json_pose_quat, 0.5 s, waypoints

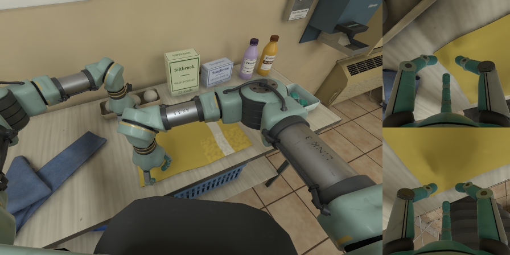R 351 153 913, 0 0 -100, -51 -86 0, 42, tips 0 -29 146, 25 15 147, -25 15 147. L 560 308 908, 0 0 -100, 48 -88 0, 42, tips 0 29 147, 25 -14 146, -25 -14 146. Base. Head 5 50. Camera 104 9 1454, 64 5 -77, 9 -100 0
{"right": {"position": [0.351, 0.153, 0.913], "rotation": [0.002, 0.964, -0.267, -0.002], "gripper": 0.042, "thumb": [0.000, -0.029, 0.146], "index": [0.025, 0.015, 0.147], "middle": [-0.025, 0.015, 0.147]}, "left": {"position": [0.560, 0.308, 0.908], "rotation": [0.000, -0.970, -0.245, 0.002], "gripper": 0.042, "thumb": [0.000, 0.029, 0.147], "index": [0.025, -0.014, 0.146], "middle": [-0.025, -0.014, 0.146]}, "base": [0.000, 0.000, 0.000], "head": [0.086, 0.873]}

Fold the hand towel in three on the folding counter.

{"right": {"position": [0.346, 0.199, 0.894], "rotation": [-0.001, 0.964, -0.267, -0.001], "index": [0.025, 0.014, 0.146], "middle": [-0.025, 0.014, 0.146]}, "left": {"position": [0.560, 0.308, 0.895], "rotation": [0.000, -0.969, -0.245, 0.002]}}
